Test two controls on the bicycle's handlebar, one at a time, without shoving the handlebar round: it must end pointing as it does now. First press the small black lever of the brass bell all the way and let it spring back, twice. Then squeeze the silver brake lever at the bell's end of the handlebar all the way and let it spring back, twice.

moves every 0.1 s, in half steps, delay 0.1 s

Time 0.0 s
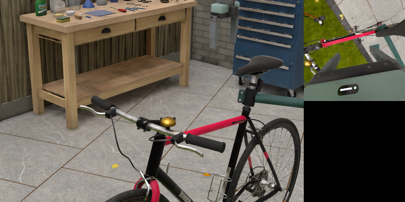C521 R569618701500600500568500573110e528543738

hold
B502496500
B508487500
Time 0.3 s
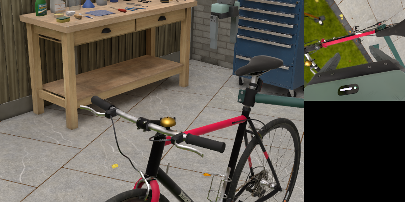C521 R569619701500600500568500573110e528543737

B516474500
B522463501
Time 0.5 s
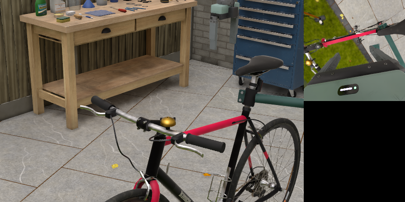C521 R568619695500600500568500573110e527543731

B526456501
B528452501
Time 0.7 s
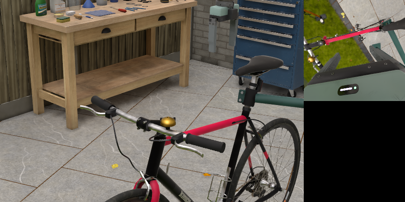C521 R565619684500600500568500573110e524543720

B528452501
B526457500
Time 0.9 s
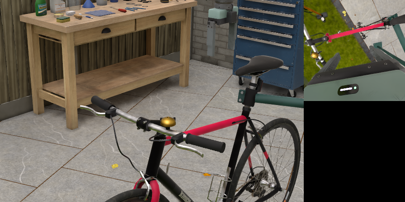C521 R563618672500600500568500573110e521543708

B521466500
B514477500
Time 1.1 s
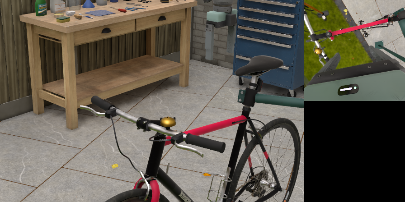C521 R561618662500600500568500573110e519543698

B506489500
hold
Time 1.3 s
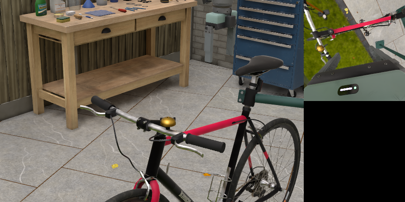C521 R560618658500600500568500573110e519543694

hold
hold
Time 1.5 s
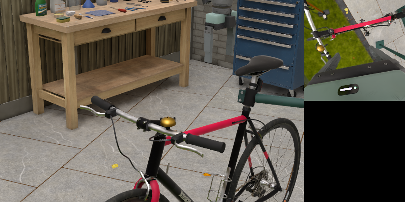C521 R560618659500600500568500573110e519543695

hold
hold
R487520487500514500460
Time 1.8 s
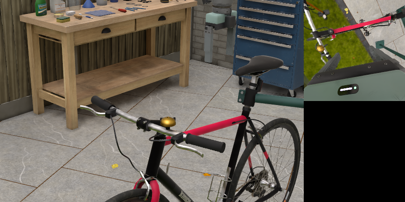C521 R560618659500600500568500573110e519543695

R472540472500528500460
R459560461500538500460
